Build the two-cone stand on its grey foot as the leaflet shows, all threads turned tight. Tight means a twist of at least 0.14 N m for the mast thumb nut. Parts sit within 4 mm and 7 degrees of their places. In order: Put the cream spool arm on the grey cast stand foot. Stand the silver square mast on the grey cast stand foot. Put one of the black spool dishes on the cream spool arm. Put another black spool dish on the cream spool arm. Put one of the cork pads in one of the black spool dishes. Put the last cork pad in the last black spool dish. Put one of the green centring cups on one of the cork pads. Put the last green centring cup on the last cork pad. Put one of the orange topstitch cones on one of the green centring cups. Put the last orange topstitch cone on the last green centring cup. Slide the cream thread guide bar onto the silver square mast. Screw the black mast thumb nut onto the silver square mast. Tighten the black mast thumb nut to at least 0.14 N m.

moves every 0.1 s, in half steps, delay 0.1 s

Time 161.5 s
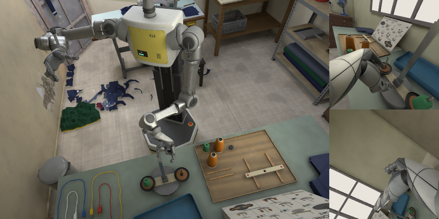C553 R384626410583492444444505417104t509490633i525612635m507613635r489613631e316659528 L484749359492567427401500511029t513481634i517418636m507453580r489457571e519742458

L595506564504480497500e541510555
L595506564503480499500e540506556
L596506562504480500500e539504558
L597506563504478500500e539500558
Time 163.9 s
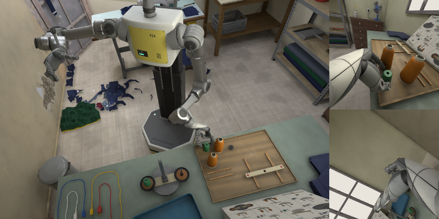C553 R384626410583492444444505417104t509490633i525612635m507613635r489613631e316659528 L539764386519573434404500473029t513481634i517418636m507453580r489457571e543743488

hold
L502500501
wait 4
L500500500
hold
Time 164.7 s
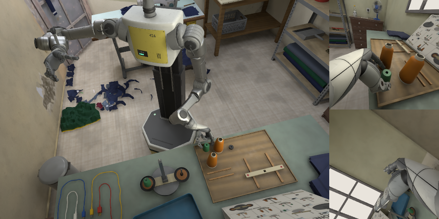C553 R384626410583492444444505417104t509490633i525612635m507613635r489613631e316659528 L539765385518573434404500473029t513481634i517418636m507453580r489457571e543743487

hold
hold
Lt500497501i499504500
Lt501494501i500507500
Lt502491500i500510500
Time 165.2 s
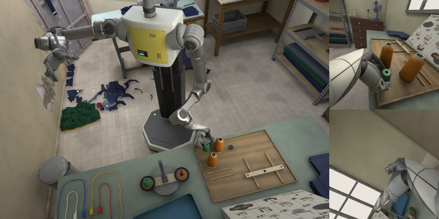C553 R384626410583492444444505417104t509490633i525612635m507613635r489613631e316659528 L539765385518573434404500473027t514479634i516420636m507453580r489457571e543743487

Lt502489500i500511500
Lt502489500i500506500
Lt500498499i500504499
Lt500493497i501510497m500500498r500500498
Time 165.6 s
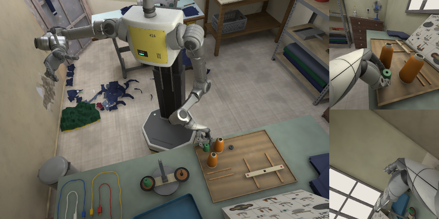C553 R384626410583492444444505417104t509490633i525612635m507613635r489613631e316659528 L539765385518573434404500473016t515472635i516426636m507453580r489457571e543743487

Lt500488496i502516495m500500496r500500497
L503492499t501484496i502516495r500500497
L501476498500502500500t501483496i502516496m500500497r500500497
L492458489500508500500t501483496i502515496m500500497r500500497
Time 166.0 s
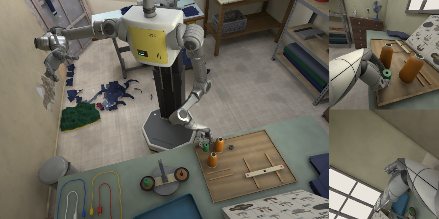C553 R384626410583492444444505417104t509490633i525612635m507613635r489613631e316659528 L539764385518573434404500473015t515473634i516429635m507453576r489457568e543743487

L478446474500516500500t501483496m500500497r500500497
L464444457500526500500t501483496m500500497r500499497e510498453
L454446442500532500500t501483496m500500497r500499497e510498446
L449448435500538500500t501483496m500500497r500499497e488502452
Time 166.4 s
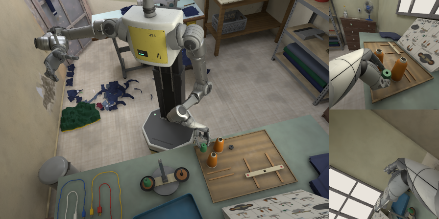C553 R384626410583492444444505417104t509490633i525612635m507613635r489613631e316659528 L533753378509573433401500487015t515472634i516429635m507453572r489456564e544743481

L446452433499538502500t501483496m500500497
L445452435497538501500t501483496m500499497r500499498
L445452435497540501500t501483496
L445454435500540500500t501483496r500498499e512486433
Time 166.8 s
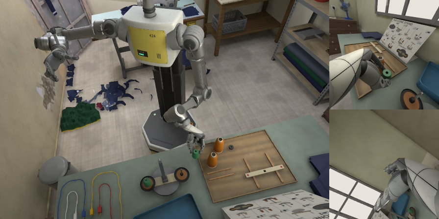C553 R384626410583492444444505417104t509490633i525612635m507613635r489613631e316659528 L520743364491573433401500514015t515472634i516429635m507452568r489455561e542743470

L447454434500540500500t501483496e514484430
L449458435499538502500t501483496e513482432
L450466438499536502500t501483496e510482437
L459484450499530502500t500483496e509484455
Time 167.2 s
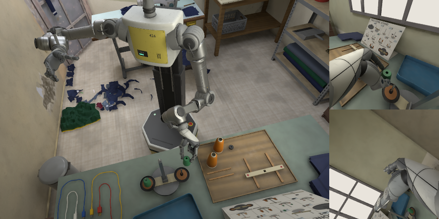C553 R384626410583492444444505417104t509490633i525612635m507613635r489613631e316659528 L508735350473573438408500540016t515472634i516429635m507452568r489453560e544740456

L475508468499520502500t500483496e510490478
L490518485499512502500t500483496
L497512496t500483496
L502504501t500483496
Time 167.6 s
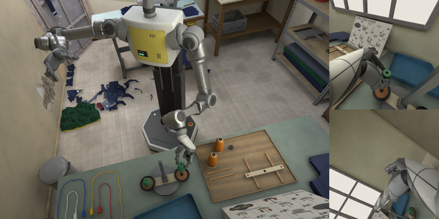C553 R384626410583492444444505417104t509490633i525612635m507613635r489613631e316659529 L502736344465573442414500552016t515472634i516429635m507452568r489453560e546737450

Lt500483495
Lt500483495
Lt500483495
Lt500484496
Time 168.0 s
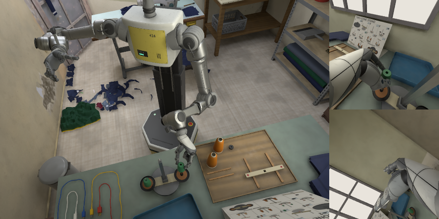C553 R384626410583492444444505417104t509490633i525612635m507613635r489613631e316659529 L502736344465573442414500552016t515472634i516429635m507452568r489453560e546738451

L502502501t500484496
L504508500t500484496
L504514500497500501500t500484496
L503516502t500484496
L502516501t500484496
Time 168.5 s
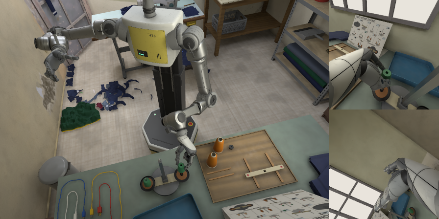C553 R384626410583492444444505417104t509490633i525612635m507613635r489613631e316659529 L503737344465573441414500552016t515472634i516429635m507452568r489453560e546738452

L502514501t500484496
L502512501t500484496
Lt499484496
Lt499484496
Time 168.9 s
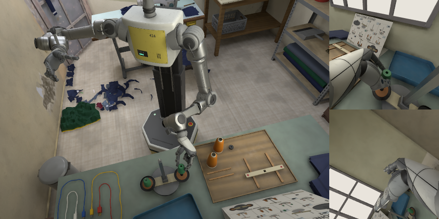C553 R384626410583492444444505417104t509490633i525612635m507613635r489613631e316659529 L503741344465572441414501552016t515472634i516429635m507452568r489453560e546738453

Lt499484496
Lt499483496
L502508501t499483496
L502526501t499483496
L503542504t499483496
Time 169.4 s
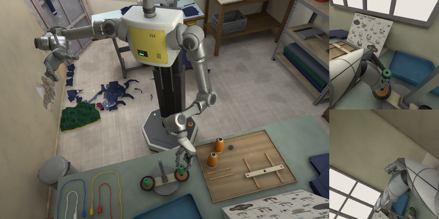C553 R384626410583492444444505417104t509490633i525612635m507613635r489613631e316659529 L503742344465572441414501552016t515472634i516429635m507452568r489453560e546738453

L503548504t499483495e504502514
L501544503t499483495e504502509
L502538501t499483495e501502507
L502532501500500500500t499484496e499502506
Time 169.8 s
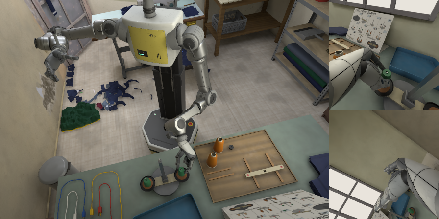C553 R384626410583492444444505417104t509490633i525612635m507613635r489613631e316659529 L502752344465572441414501552016t515472634i516429635m507452568r489453560e547739457

L503524502t499484496
L503514502t499484496
Lt499483496
Lt499483496
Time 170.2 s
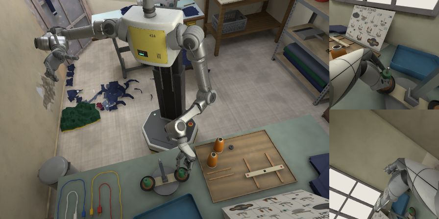C553 R384626410583492444444505417104t509490633i525612635m507613635r489613631e316659529 L503757344465573441414501552016t515472634i516429635m507452568r489453560e547739458

Lt498483496
Lt498484496
Lt499492498i501508498
L502498501501500498500t500499500i500500501
Lt500501500i500499500
hold
Lt500501500i500500499
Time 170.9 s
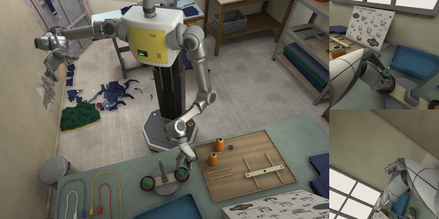C553 R384626410583492444444505417104t509490633i525612635m507613635r489613631e316659529 L503756344465573441414501552018t515474634i516427636m507452568r489453560e546739458

Lt500501500i500499500
Lt499505500i500495500m500500501
Lt499507500i500492500m500501506r500502505
L505490507t498509500i500490500
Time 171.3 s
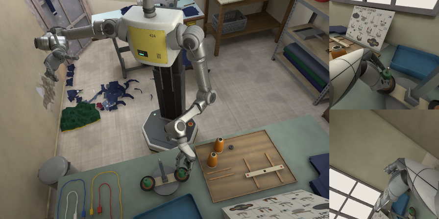C553 R384626410583492444444505417104t509490633i525612635m507613635r489613631e316659529 L503757344465573441414501552021t514476634i516425636m507452568r489453560e546739458

L511474517499500502500t498509500i500490500m500500507r500501506
L518452529t499506500m500500506r500501506
L522432535m500500505e520496509
L534428542m500500503r500501503e528494511
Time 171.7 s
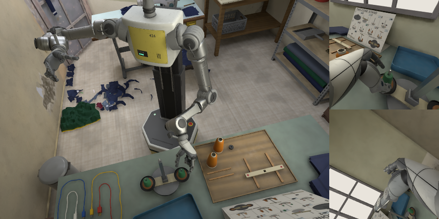C553 R384626410583492444444505417104t509490633i525612635m507613635r489613631e316659529 L504751347465573441414501552037t513486635i516413636m507453577r489455568e548740460

L553440548500498500500m500500502r500501502e537494525
L572460556500496500500e548492545
L582476562500494500500e556490561
L588486567500494500500e559484574
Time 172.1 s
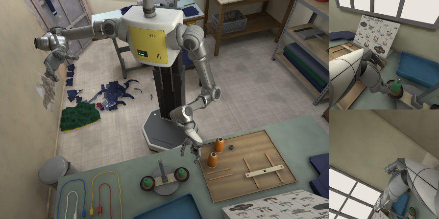C553 R384626410583492444444505417104t509490633i525612635m507613635r489613631e316659528 L514739357466573440414501551038t512487634i516412636m507453580r489457571e556738466

L590492568e558480580
L587492569500496500500e558474585
L586492568500494500500e555470586
L587492566500494500500e552462588
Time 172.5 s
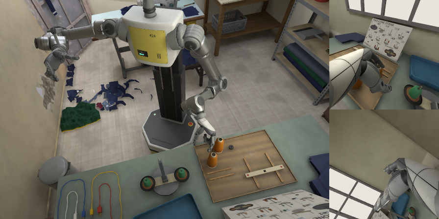C553 R384626410583492444444505417104t509490633i525612635m507613635r489613631e316659528 L532737370467573439412500548038t512487634i516412636m507453580r489457571e569734483

L587494566500494500500e547458592
L588496567501494498500e542452597
L587502569501494498500e536446600
L574516560500496500500
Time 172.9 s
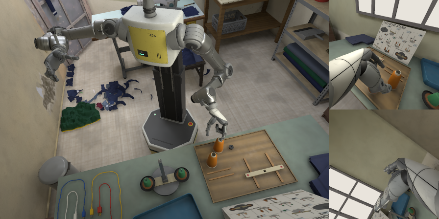C553 R384626410583492444444505417104t509490633i525612635m507613635r489613631e316659528 L548736382469573438411500545038t512487634i516412636m507453580r489457571e579725503

L553534541
L529536523500498500500
L511522509
hold
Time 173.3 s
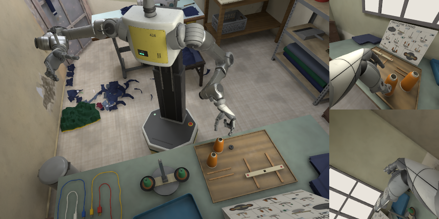C553 R384625411583492444444505417104t509490633i525612635m507613635r489613631e316659528 L562741393471573438410500543038t512487634i516412636m507453580r489457571e581718518

L502500501
hold
hold
hold
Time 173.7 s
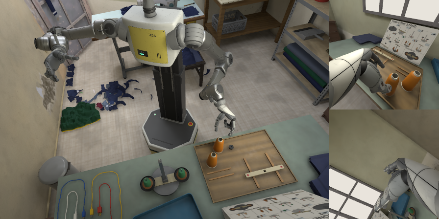C553 R384626410583492444444505417104t509490633i525612635m507613635r489613631e316659528 L562742393471573438409500542038t512487634i516412636m507453580r489457571e580718518

L495518488
L489538475e485524473
L486546467e483528470
L487542470e482524471
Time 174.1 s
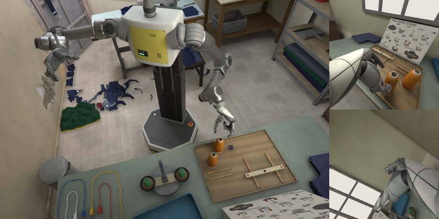C553 R384626410583492444444505417104t509490633i525612635m507613635r489613631e316659528 L561746391471573438409500542038t512487634i516412636m507453580r489457571e579721516

L489532478
L494522485
L497512494
hold
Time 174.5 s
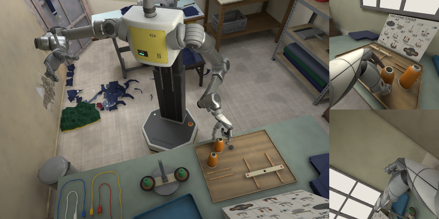C553 R384626410583492444444505417104t509490633i525612635m507613635r489613631e316659528 L558753385471573438409500542038t512487634i516412636m507453580r489457571e575725511

hold
L502498501
Lt500501500i500502500
Lt500498500i500505500
Lt501494500i500508500
Lt501491500i500510500
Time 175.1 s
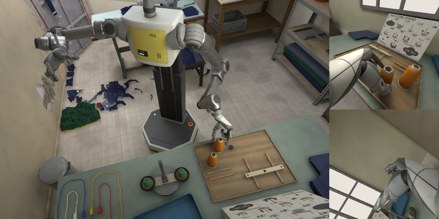C553 R384626410583492444444505417104t509490633i525612635m507613635r489613631e316659528 L558754385471573438409500542036t512487634i516416636m507453580r489457571e575725511

Lt501492500i500511500
Lt501492500i500506500
Lt500501499i501502499
Lt500494498i501509498m500500499r500500499
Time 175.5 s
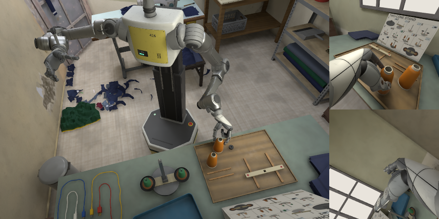C553 R384626410583492444444505417104t509490633i525612635m507613635r489613631e316659528 L558754385471573438409500542025t514479635i516423636m507453580r489457571e575725511

Lt500487497i502516496m500500496r500500497
Lt501481496i502518495
L502496501t501482497m500500497r500500497
L502482501t501480496i502518495m500500497r500500497
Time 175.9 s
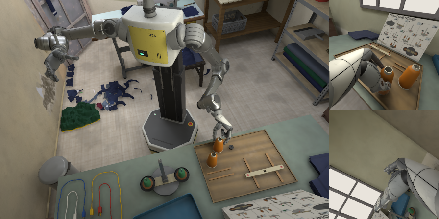C553 R384626410583492444444505417104t509490633i525612635m507613635r489613631e316659528 L558754385471573438409500542024t514480634i516425635m507453577r489457569e575725511

L499464502t501480496i502518496m500500497r500500497
L488444498500498500500t502480496m500500497r500500497e514500476
L471432491500496500500t502480496m500500497r500499497e506510456
L442434481500494500500t501480496i503518495m500500497r500499497e481532432
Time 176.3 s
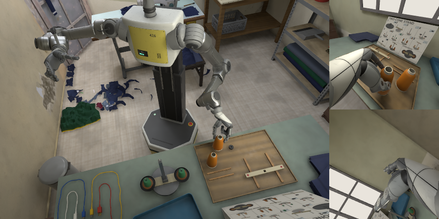C553 R384626410583492444444505417104t509490633i525612635m507613635r489613631e316659528 L556745385472573438409500541024t514480634i516425635m507453573r489457565e576725509

L417444472500492500500t501480496m500500497r500499497e451550411
L399458467500492500500t501481496m500500497e429558401
L394470464502492501500t501480496m500499498r500499498e415554398
L393476466502492501500t501480496m500499498e407546400
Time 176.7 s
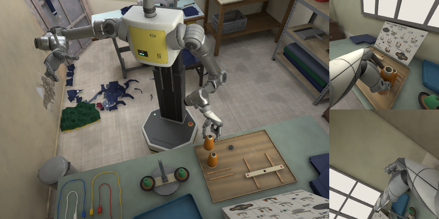C553 R384626410583492444444505417104t509490633i525612635m507613635r489613631e316659528 L539735379476573436407501536024t514480634i516426635m507453569r489455561e568734493

L393478466500490500500t501480496r500498499e400538403
L393478466500490500500t501480496e398528407
L393478466499492502500t501480496e396518410
L393478466499492502500t501480496e397510418
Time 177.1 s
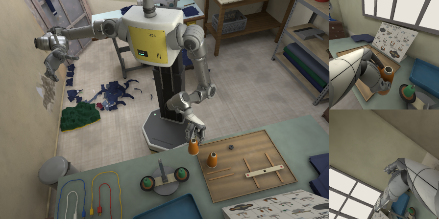C553 R384626410583492444444505417104t509490633i525612635m507613635r489613631e316659528 L517731371480573435404501529025t514480634i516426635m507452568r489453560e548742473

L396480465500492500500t501480496e397502422
L396478465500492500500t501480496e398492428
L396478465502492501500t501480496e398486432
L396478465501492503500t501480496e401478436
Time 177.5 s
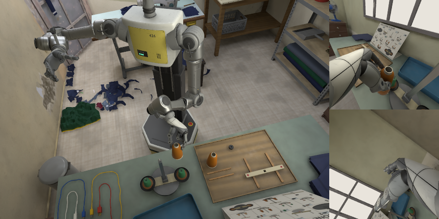C553 R384626410583492444444505417104t509490633i525612635m507613635r489613631e316659528 L495727364485573433403501523025t514480634i516426635m507452568r489453560e527742457

L400480462499492502500t501480496e403472439
L402478457499492502500t502480496e407466441
L405478452500492500500t502480496e408460440
L411480442502492501500t502480496e423450429
